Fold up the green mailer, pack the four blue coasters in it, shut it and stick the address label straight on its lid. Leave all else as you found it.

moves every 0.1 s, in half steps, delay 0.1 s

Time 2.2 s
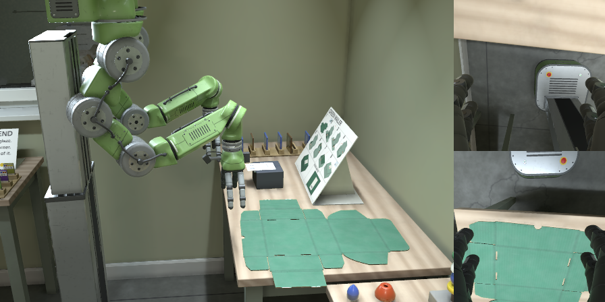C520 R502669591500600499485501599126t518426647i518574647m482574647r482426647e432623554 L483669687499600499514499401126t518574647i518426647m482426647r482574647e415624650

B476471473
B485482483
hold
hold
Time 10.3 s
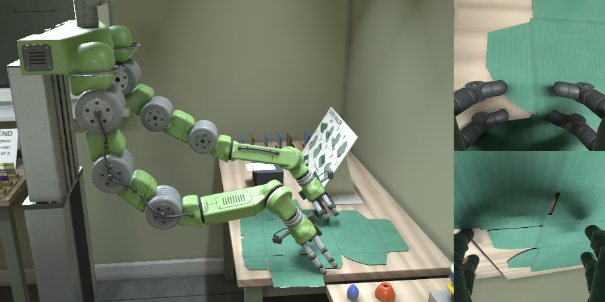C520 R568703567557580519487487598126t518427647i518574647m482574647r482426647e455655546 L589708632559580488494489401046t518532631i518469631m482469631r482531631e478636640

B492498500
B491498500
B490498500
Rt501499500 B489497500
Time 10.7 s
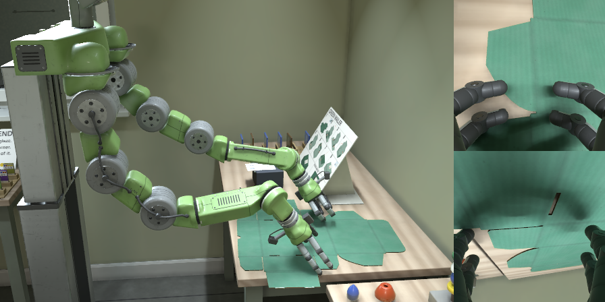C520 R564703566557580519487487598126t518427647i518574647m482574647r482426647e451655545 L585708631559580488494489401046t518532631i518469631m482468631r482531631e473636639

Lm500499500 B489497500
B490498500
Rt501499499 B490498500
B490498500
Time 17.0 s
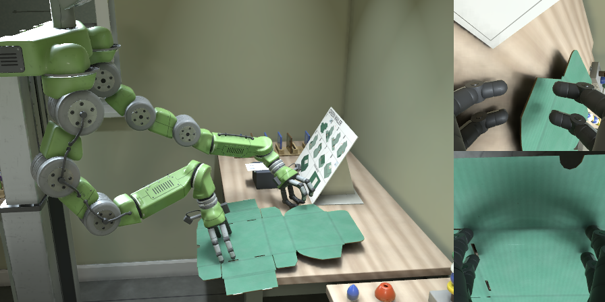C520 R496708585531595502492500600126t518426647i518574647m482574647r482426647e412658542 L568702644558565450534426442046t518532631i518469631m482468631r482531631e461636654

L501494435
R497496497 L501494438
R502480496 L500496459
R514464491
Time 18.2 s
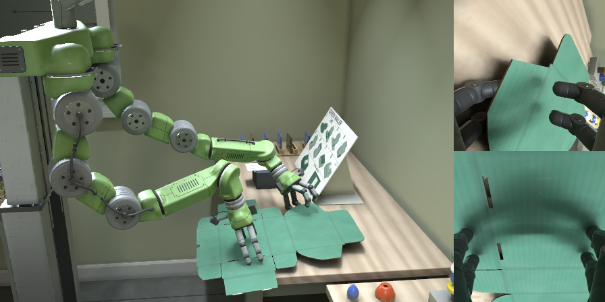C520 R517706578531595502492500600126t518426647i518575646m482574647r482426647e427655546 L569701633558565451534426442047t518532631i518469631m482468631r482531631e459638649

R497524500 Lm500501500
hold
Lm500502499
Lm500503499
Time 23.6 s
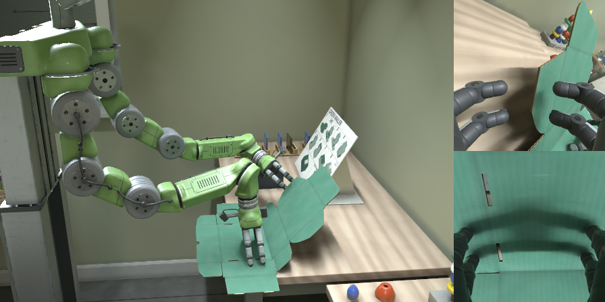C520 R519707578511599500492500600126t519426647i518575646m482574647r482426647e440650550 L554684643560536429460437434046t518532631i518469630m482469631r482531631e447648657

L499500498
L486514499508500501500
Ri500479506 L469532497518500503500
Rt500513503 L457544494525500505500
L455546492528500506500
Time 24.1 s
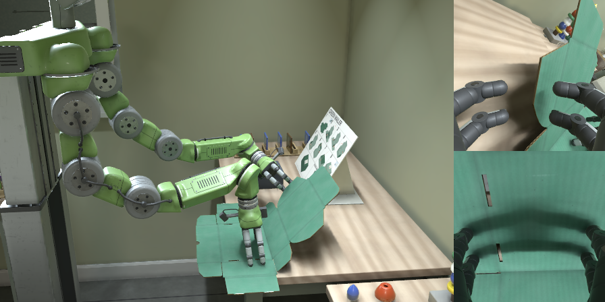C520 R519707578510599501492500600126t519426647i518574646m482574647r482426647e440650550 L550688643560543432460442429046t518532631i518469630m482469631r482531631e441651654

L457544494528500506500
L458544496526500507500
Rt500513504 L456546497528500509500
R490522498500500500500 L457546494526500507500
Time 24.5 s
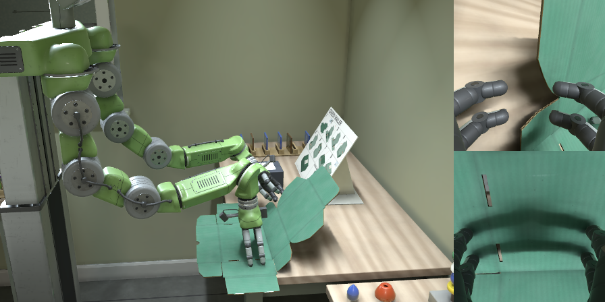C520 R519707578511599501492500600126t519426646i518575646m482574647r482426647e440650550 L541698642558557442463455419046t518532631i518469630m482469631r482531631e432656650

L471530480519500505500
Ri500479506 L488512463
R492522496t500513505i500479506 L499500452
L500498449
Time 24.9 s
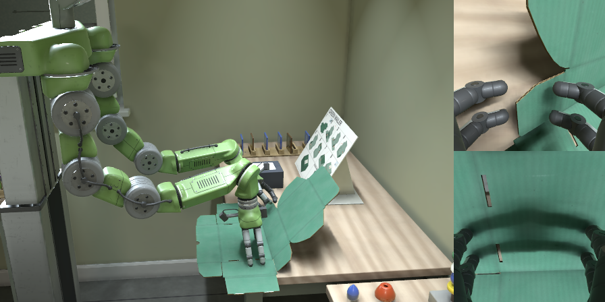C520 R519707578511599501493500600126t518426646i518574647m482574647r482426647e440650550 L536703639556565449464464414046t518532631i518469630m482469631r482531631e428658646

L487486462501500494500
L464476478501500489500
L451470483501500489500
L451468478502498490500
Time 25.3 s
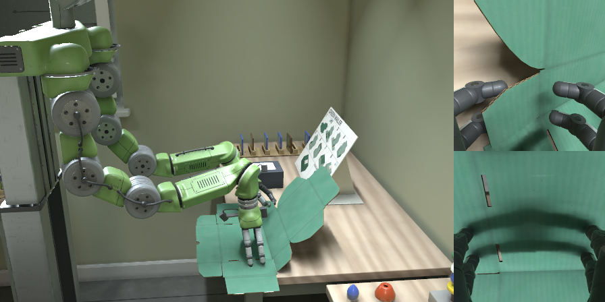C520 R518707578510599501493500600126t518426647i518574647m482574647r482426647e440650550 L532700631559563450463466414046t518532631i518469630m482468631r482531631e419660642

L460472466
Rt501513504 L468476454502498499500m500502499
L480482447
Rt501512504 L491488441501500504500
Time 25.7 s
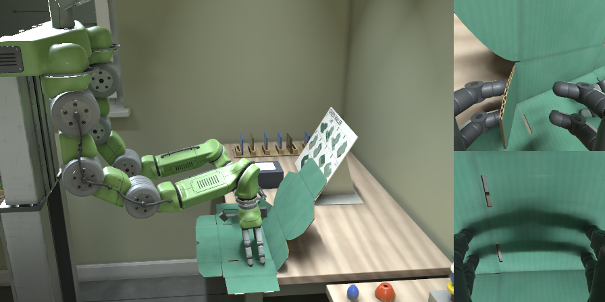C520 R518707578510599501492500600126t518426647i518574647m482574647r482426647e440650550 L524695625562562451463468413047t518532631i518469631m482468631r482531631e411661639

L505494439499500506500i500501500
L512500442499500506500i500502500
Rt501512503 L488484466
L453454497i500502500e463502496
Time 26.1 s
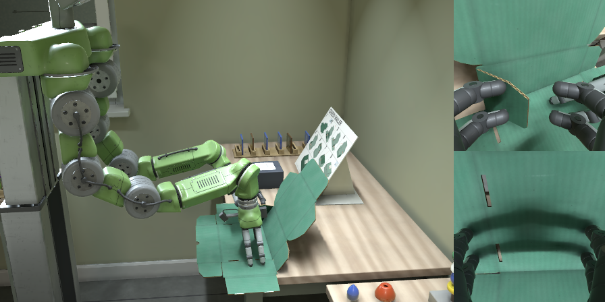C520 R518707578510599501492500600126t518426647i518574647m482574647r482426647e440650550 L524694613560564452464467413047t518531631i518468631m482469630r482531631e410661637

L429442517508506501500e449500497
L423450519518514501500e453498497
L428476509542534497500
L432506501567552494500
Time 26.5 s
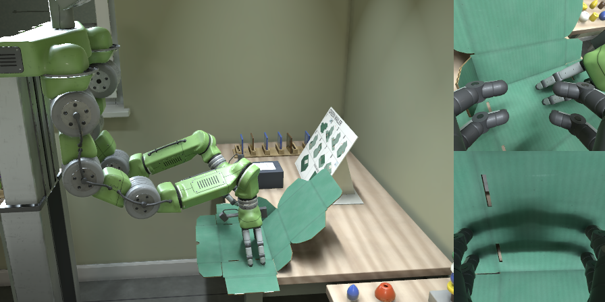C520 R519707578510599501492500600126t518426646i518574647m482574647r482426647e440650550 L510683615557568454459475412046t518532631i518469631m482469630r482531631e400660637

Rt501511504 L432524496582564493500
L431528494587568494500
L430530493587568494500
L430530493586566495500i500499500
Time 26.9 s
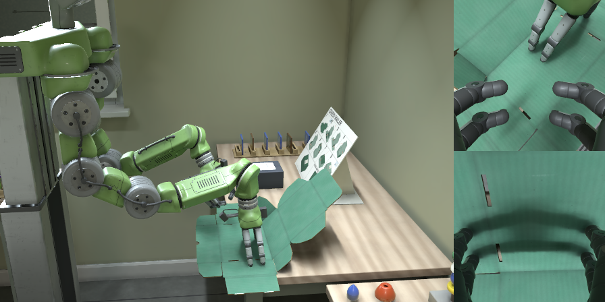C520 R519707578510599501492500600126t519426647i518574647m482574647r482426647e440650550 L498687615547584472429517432046t518531631i518470631m482470630r482531631e396660637

L430538490574558496500
L432550489562548497500
L435570483539530497500
L440586479
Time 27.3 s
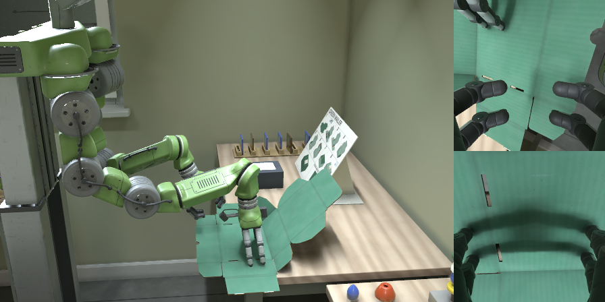C520 R519707578511599501492500600126t519426647i518574647m482574647r482426647e440650550 L482697614545589503411545488047t518532631i518469631m482470630r482531631e384660643

Ri500480505 L463586483
Rt500511503 L494572489
L527542496
L547514501
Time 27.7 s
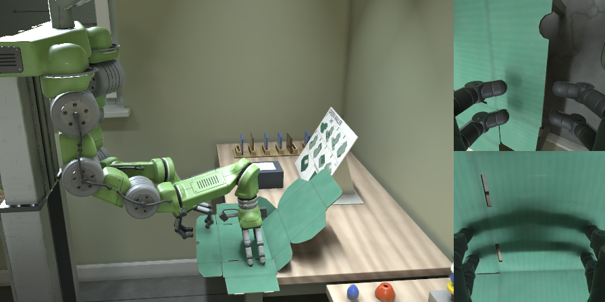C520 R518707578511599501492500600126t518425646i518573647m482574647r482426647e440650550 L476713611545589505411546492047t518532631i518469631m482470630r482531631e382661646

L541500503m500499500
L521498501
Rt501511504
Ri500481506
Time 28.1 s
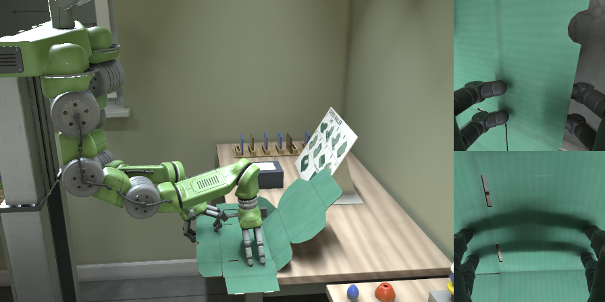C520 R518707578510599501492500600126t518426646i518574647m482574647r482426647e440650550 L483713612545589504411545491047t518532631i518469631m482469630r482531631e386662643

L499498498
L502478499500500503500
Ri500481505 L506452498499500506500
L517438499499498508500
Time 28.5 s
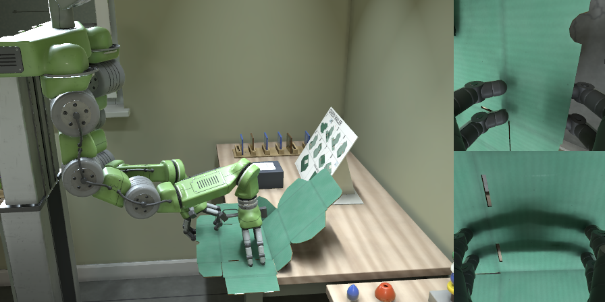C520 R518707578511599501492500600126t518426647i518574647m482574647r482426647e440650550 L483711612544590504411544491047t518532631i518469631m482469630r482532631e386662643

L527438499500498510500
L541442500499500511500t500497499i500504499m500504499r500495498
Ri500482505 L552448501499500514500t500494498i500508498m500507498r500491497
L564462502499500514500t500492497i500509497m500509497r500489496
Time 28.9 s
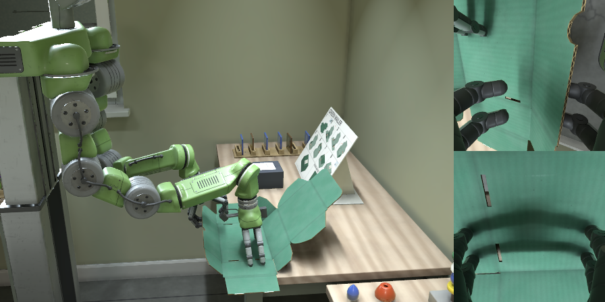C520 R519707578511599501492500600126t518425647i518573647m482574647r482426647e440650550 L490699613537593504408537491045t518533632i518472630m482472630r482533632e398661637

L569476503499500511500t500494498i500506498m500506499r500491497
Re490506498 L568494504t500495498i500502500m500502500r500494498e570500479
L563504505500500500500t500495499i500501501m500501501r500496500
Ri500484505 L555518504500498497500t500496499i500500501m500500501r500498500
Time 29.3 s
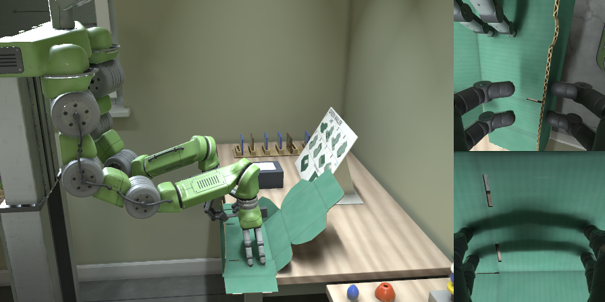C520 R519707578511599501493500600126t519426647i518572647m482574647r482426647e440649550 L502697613532595503406532491036t518529631i518477629m482477629r482526630e412660633

Rt500510503i500484504 L548524502i500499501m500499501r500500501
Ri500485504 L531520500500500497500t500498499
L514512501t500502501i500493502m500493502r500505501
L480494504500500500500t500504501i500492501m500493501r500506500
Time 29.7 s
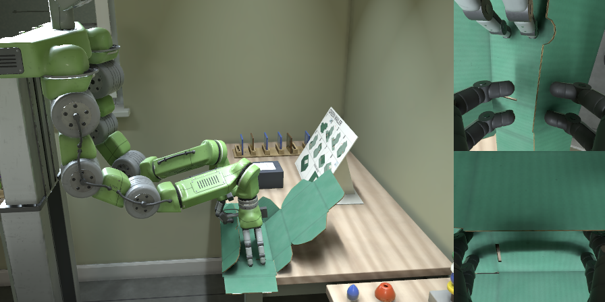C520 R519707578511599501493499600126t519426647i518571647m482574647r482426647e440649550 L509700614534594503406534491037t518528630i518476630m482475630r482526630e416660632

Rt500509503i500487504 L444480507500498503500t500504502r500507501
L422482515m500497500r500504500
Rt499509503i500488504 L415494525500500497500t500502501i500499500r500501500
L425508540500508497500
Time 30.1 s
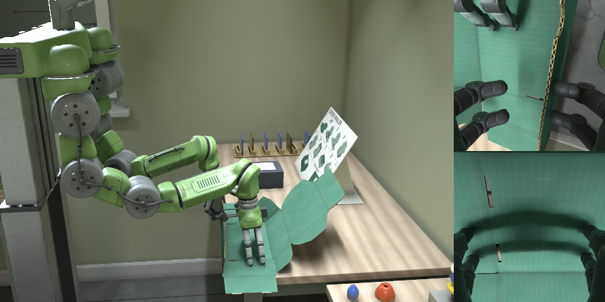C520 R519707578510599501493500600126t519426647i518572647m482574647r482426647e440649550 L496697617534594503406534490048t518533632i518469631m482470630r482532630e404661635

Rt499508503 L439516555502520499500t500499499r500499500
Ri500489504 L459522570501532504500t500498499
L475522577501542507500
Ri500490503e490518498 L509508552503552507500e493498495
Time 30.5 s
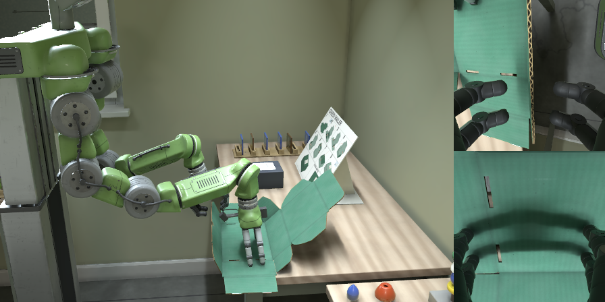C520 R519707578511599501493499600126t518426647i518571648m482574647r482426647e440649550 L486700630532595496406533510046t518532631i518469631m482469630r482531630e392661637

Rt500507503i500491503 L541492516507564502500
L558482486509574498500
Rt500507502i500492502 L555482473507580497500
L539486463507584497500
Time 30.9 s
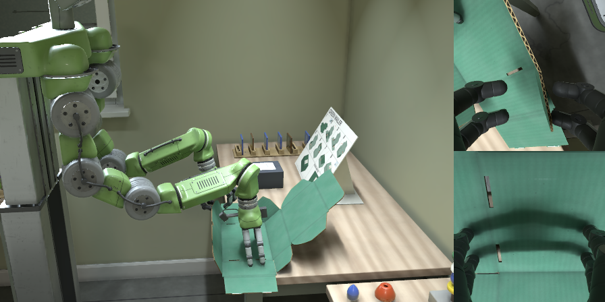C520 R519707578511599501493500600126t518426647i518571648m482574647r482426647e440650550 L495698630528595485422531555046t518531631i518469631m482469630r482532631e404660637

Rt500506502i500493502 L529488456506588495500
Rt500506502 L518490452505588493500
Ri500494502 L511492450502586493500r500498500
L506494444502574496500
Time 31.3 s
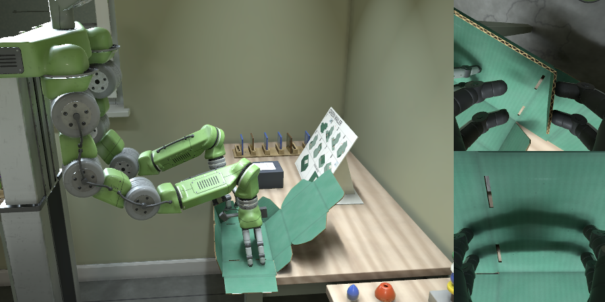C520 R519707578510599501493500600126t518426647i518572647m482574647r482426647e440650550 L499696620519595474470531590048t518533631i518469631m482469630r482531631e414659636

Rt500505502 L505496437500556497500r500499500
Ri500495502 L504496451500532500500t500496499
Ri500496502 Lt500496499e512514496
L498500494t500497499
